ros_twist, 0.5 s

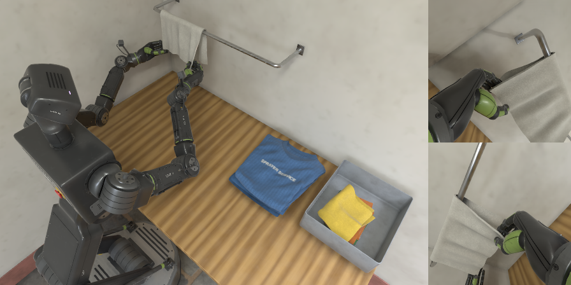R 676 121 1145, 54 84 9, 84 -53 -12, 0, tips 16 42 122, 20 58 124, 3 58 125, -13 54 122, -28 55 110. L 707 332 1124, 53 -84 15, -85 -53 0, 44, tips 15 -17 124, 21 -76 125, 4 -76 125, -12 -78 121, -28 -79 109. Base. Camera -101 -703 1924, 48 43 -76, 66 -75 0

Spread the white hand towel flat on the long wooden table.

right_twist: {linear: {x: 0.000, y: 0.000, z: 0.000}, angular: {x: 0.00, y: 0.00, z: 0.00}}
right_gripper: {position: 0.000}
right_thumb: {thumb_x: 0.000, thumb_y: 0.000, thumb_z: 0.000}
right_index: {index_x: 0.000, index_y: 0.000, index_z: 0.000}
right_middle: {middle_x: 0.000, middle_y: 0.000, middle_z: 0.000}
right_ring: {ring_x: 0.000, ring_y: 0.000, ring_z: 0.000}
right_little: {little_x: 0.000, little_y: 0.000, little_z: 0.000}
left_twist: {linear: {x: 0.000, y: 0.000, z: 0.003}, angular: {x: 0.00, y: 0.00, z: 0.00}}
left_gripper: {position: 0.044}
left_thumb: {thumb_x: 0.000, thumb_y: 0.000, thumb_z: 0.000}
left_index: {index_x: 0.000, index_y: 0.000, index_z: 0.000}
left_middle: {middle_x: 0.000, middle_y: 0.000, middle_z: 0.000}
left_ring: {ring_x: 0.000, ring_y: 0.000, ring_z: 0.000}
left_little: {little_x: 0.000, little_y: 0.000, little_z: 0.000}
cmd_vel: {linear: {x: 0.000, y: 0.000}, angular: {z: 0.000}}
